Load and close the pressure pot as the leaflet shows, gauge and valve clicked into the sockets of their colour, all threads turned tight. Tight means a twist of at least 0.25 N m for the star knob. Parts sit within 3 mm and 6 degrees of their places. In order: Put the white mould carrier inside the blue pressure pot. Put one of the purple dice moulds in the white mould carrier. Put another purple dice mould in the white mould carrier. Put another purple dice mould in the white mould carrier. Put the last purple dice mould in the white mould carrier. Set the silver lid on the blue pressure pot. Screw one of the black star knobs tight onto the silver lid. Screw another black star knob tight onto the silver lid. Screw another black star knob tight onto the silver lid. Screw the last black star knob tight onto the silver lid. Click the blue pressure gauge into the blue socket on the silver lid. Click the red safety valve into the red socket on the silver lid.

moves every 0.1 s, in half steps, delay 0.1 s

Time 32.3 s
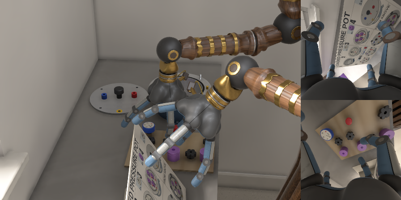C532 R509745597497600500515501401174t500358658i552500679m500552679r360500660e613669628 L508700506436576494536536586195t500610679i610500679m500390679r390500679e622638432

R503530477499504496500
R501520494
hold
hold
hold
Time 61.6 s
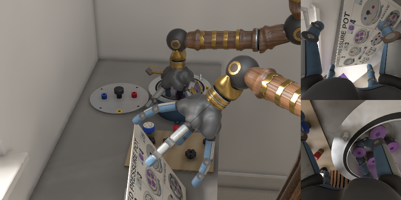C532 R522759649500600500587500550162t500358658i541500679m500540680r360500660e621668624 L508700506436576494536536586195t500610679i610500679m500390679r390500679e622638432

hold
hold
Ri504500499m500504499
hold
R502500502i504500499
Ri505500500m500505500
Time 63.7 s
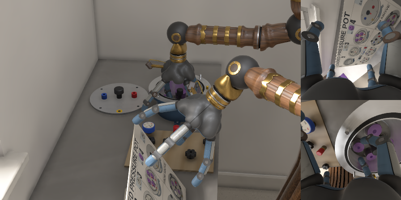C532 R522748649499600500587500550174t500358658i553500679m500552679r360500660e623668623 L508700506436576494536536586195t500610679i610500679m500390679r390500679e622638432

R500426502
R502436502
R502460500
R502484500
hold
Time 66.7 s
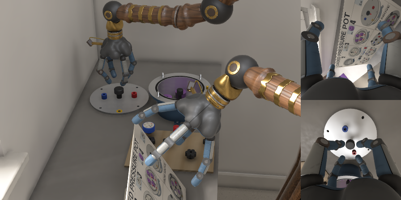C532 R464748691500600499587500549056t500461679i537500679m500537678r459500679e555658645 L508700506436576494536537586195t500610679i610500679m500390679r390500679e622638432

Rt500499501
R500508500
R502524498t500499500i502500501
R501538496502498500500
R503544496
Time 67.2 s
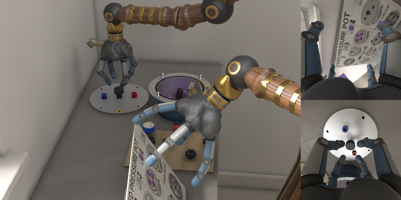C532 R464752690500600500587500549057t500461679i539500679m500538678r461500679e554657645 L508700506436576494536536586195t500610679i610500679m500390679r390500679e622638432

R502542498
R502536500
R502524500
R504510499
R502500500
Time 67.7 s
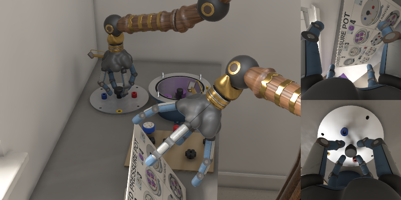C532 R464761690500600500587499550057t500461679i539500679m500538678r461500679e552656647 L508700506436576494536536586195t500610679i610500679m500390679r390500679e622638432

hold
hold
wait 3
R502496500
hold
hold
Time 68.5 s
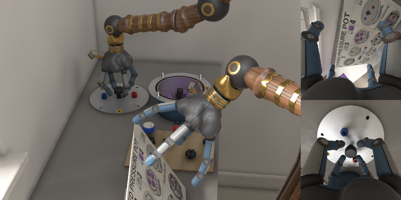C532 R464761690500600501587500550057t500461679i539500679m500538678r461500679e552656647 L508700506436576494536536586195t500610679i610500679m500390679r390500679e622638432

hold
Rt500504500i495500500m500497500r504500500
Rt500505500m500496500
Rt500505500i495500500r505500500
Rt500505500i494500500m500496500r505500500
Rt500505500i495500500m500496500r505500500
Rt500505500i494500500m500496501r505500500
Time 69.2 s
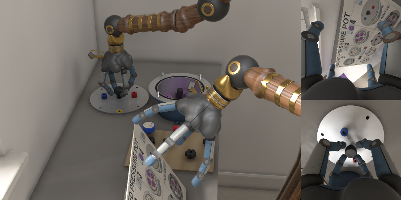C532 R464762690500600501587500550047t500468679i533500679m500534678r466500679e552656647 L508700506436576494536536586195t500610679i610500679m500390679r390500679e622638432

Rt500505500i494500499m500496500r505500500
Rt500505500i494500500m500495500r505500500
Rt500500499i498500500m500495500r505500500
Rt500499500i500500499m500495500r500501500
Rt500505498i493500497m500495498r506500497
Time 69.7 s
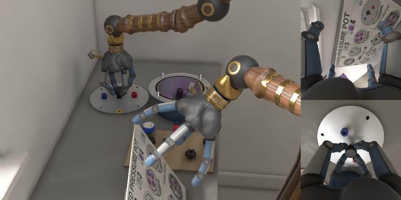C532 R463761690500600501587500550036t500472679i527500680m500528679r472500680e552656647 L508700506436576494536536586195t500610679i610500679m500390679r390500679e622638432

Rt500519491i473500485m500476486r525500486
Rt500531482i458500471m500461472r541500472
Rt500534477i452500464m500455465r547500465
R504488499
R504466499
R500436500
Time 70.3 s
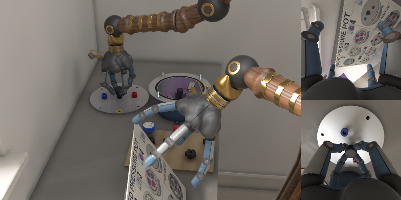C532 R464762690500600500587500550031t500475678i525501678m499526678r474500678e552656646 L508700506436576494536536586195t500610679i610500679m500390679r390500679e622638432

R498402500r546500465
R501390496
R506390487500498500500
R513396478
R522402465500494498500
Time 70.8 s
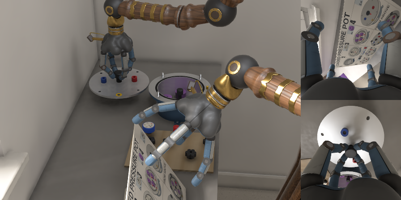C532 R464740689499600501587500550031t500476678i525501678m499526678r474500678e559659643 L508700506436576494536537586195t500610679i610500679m500390679r390500679e622638432

R532412449500492498500
R540428436500490498500
R547442429498490498500
R550452423498488500500
R550460421500488500500
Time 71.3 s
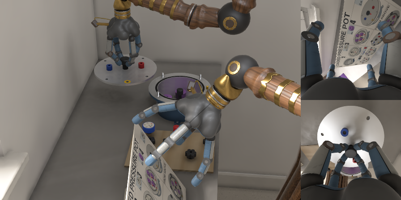C532 R475719673500600500582500557031t500476678i525501678m499526678r474500678e574666635 L508700506436576494536537586195t500610679i610500679m500390679r390500679e622638432

R550472421500488498500
R544488434500490498500
R527512460498494498500m501455466r546501465
R510520483
R503512496
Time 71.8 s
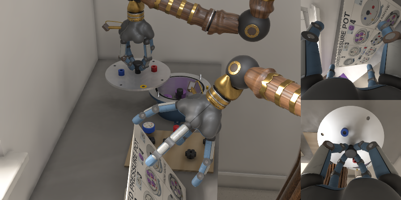C532 R485717658500600501577500564031t500476678i525501678m499526678r474500678e584668631 L508700506436576494536536586195t500610679i610500679m500390679r390500679e622638432

hold
hold
hold
hold
hold
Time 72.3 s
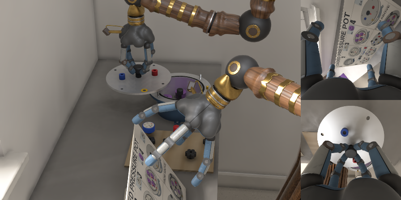C532 R485720657500600500577500564031t500476678i525501678m499526678r474500678e585668631 L508700506436576494536536586195t500610679i610500679m500390679r390500679e622638432

B494502497
B481507490
B466511483
B455514478
R516484498 B450516476
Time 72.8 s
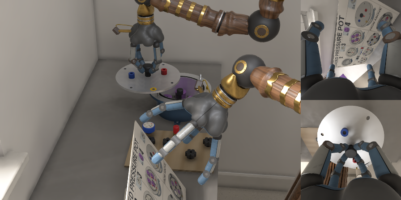C532 R498720662501600500579499561031t500476678i525501678m499526678r474500678e595668632 L515701510436577497539536585195t500610679i610500679m500390679r390500679e626637431

Rr545502466 B453515477
B462512482
B477508489
hold
hold
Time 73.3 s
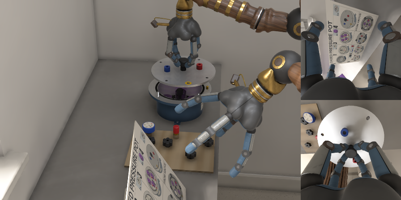C532 R528719668499600500583500555031t500476678i525501678m499526678r474500678e622668632 L535699515435576501544537582195t500610679i610500679m500390679r390500679e639638430

hold
hold
hold
hold
hold
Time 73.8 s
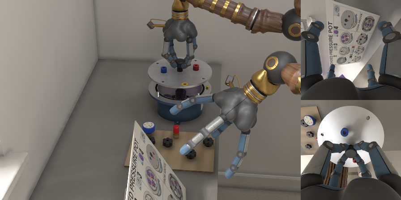C532 R525720668500600500583500556031t500476678i525501678m499526678r474500678e621668632 L532700515436576501544536582195t500610679i610500679m500390679r390500679e638638430

hold
hold
hold
R506470499500496500500
R514450496500488500500
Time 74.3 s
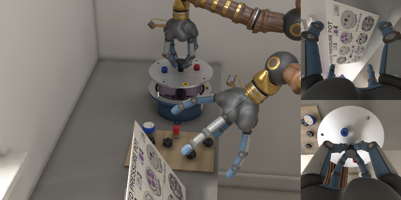C532 R525719668500600500583500556031t500476678i525501678m499526678r474500678e622668632 L532700515436576501544536582195t500610679i610500679m500390679r390500679e638638430

R529458488500462500500
R544482478500436500500
R551504473500424500500i453499464m502456467
R551518473500420500500
R551526475500418500500
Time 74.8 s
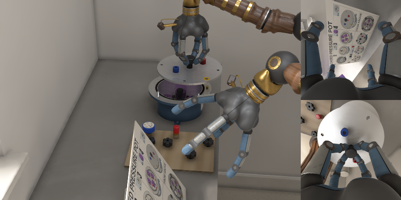C532 R535715663500600500546500589031t500476678i525501678m500526678r474500678e629669630 L533700515435576501544536582195t500610679i610500679m500390679r390500679e639638430

R551526475500420500500
R549524475500424500500
R546524478500430500500
R534526485500448500500
R521524491500470500500
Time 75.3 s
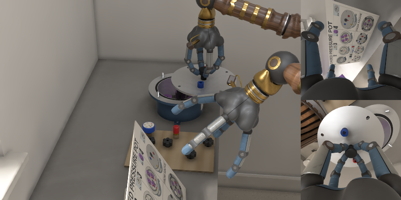C532 R548725657499600500473499596031t500476678i525501678m500526678r474501678e647669626 L533700515435576501544536582195t500610679i610500679m500390679r390500679e638638430

R509512495500486498500
hold
hold
hold
hold
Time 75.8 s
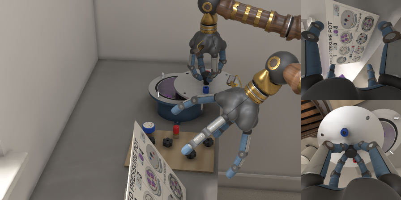C532 R549728656500600500467500594031t500476678i525501678m500526678r474501678e648669626 L533700515436576501544536582195t500610679i610500679m500390679r390500679e638638430

R504492501500500502500
R493492507
R476492513
R456492522
R447492529
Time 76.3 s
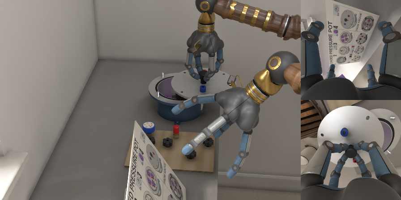C532 R545728658500600500467500594031t500476678i525501678m500526678r474501678e646669627 L533700515435576501544536582195t500610679i610500679m500390679r390500679e638638430

R442490532500500502500
R444490532
R447490529
R455490524
R466494519
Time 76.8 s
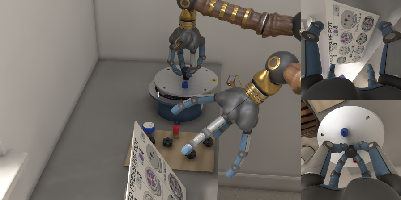C532 R529728666499600500467500594031t500476678i525501678m500526678r474501678e629669630 L533700515435576501544536582195t500610679i610500679m500390679r390500679e638638430

R481498511
R493502505
R498506500
R502508500t499533477i453500463m500456467r545502466
R504508499
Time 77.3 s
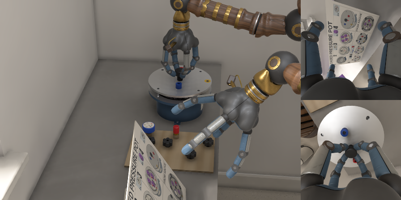C532 R525731669499600500467500594031t500476678i525501678m500526678r474501678e623668632 L533700515435576501544536582195t500610679i610500679m500390679r390500679e639638430

R504504499
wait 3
R502492500
hold
hold
R504492501
hold
hold
